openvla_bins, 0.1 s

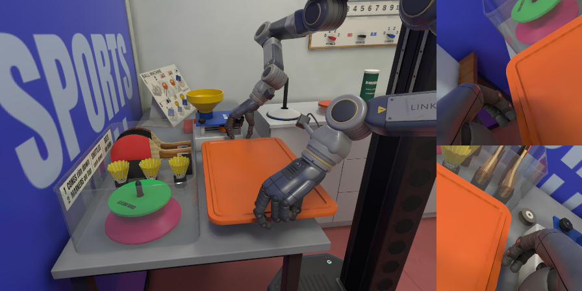R 81 -35 940, 2 93 37, -100 0 6, 40, tips 15 19 125, 24 74 125, 6 75 125, -10 40 66, -22 39 59. L 126 148 526, 4 90 44, 97 -14 21, 40, tips 15 -19 124, 24 -75 125, 6 -75 125, -10 -40 66, -21 -39 60. Base. Camera 435, -3 -91 -40

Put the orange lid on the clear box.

127 116 124 128 128 128 110 128 128 128 128 128 128 128 128 128 128 128 128 128 128 128 128 116 123 128 128 128 109 128 128 128 128 128 128 128 128 128 128 128 128 128 128 128 128 128 128
